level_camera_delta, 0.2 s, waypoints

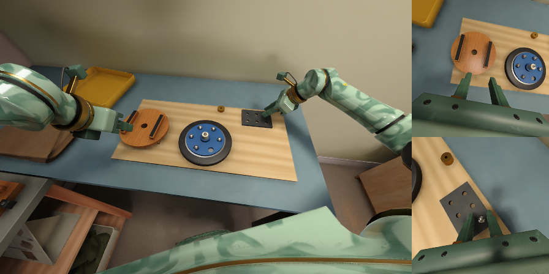R 259 463 453, -43 87 25, 50 0 86, 28. L -237 325 262, 10 87 48, 98 0 -20, 39. Camera 500, 0 82 57, 100 0 0

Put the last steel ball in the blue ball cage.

R500500500500500500485
